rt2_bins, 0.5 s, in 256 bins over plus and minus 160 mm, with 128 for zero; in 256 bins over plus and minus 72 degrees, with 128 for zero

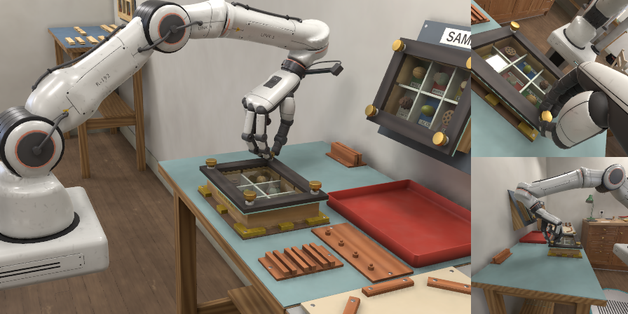R 626 80 93, 0 0 -100, -98 -20 0, 15, tips 19 49 175, 34 85 178, 8 86 177, -14 60 80, -31 60 72. Base. Camera 14 -1145 555, 37 87 -33, 92 -39 1

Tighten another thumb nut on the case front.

0 128 126 128 128 128 84 254 129 129 127 128 128 128 128 128 128 128 129 128 128 128 128 128 128 128
